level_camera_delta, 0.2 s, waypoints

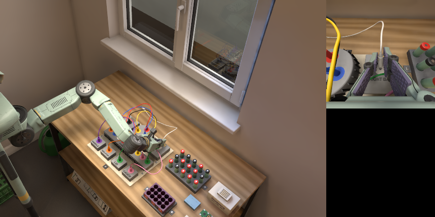R 45 1309 1032, 56 61 56, 71 -1 -70, 12. Base. Camera 2170, 3 71 70, 100 -4 0

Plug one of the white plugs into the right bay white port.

R493501494500500501497
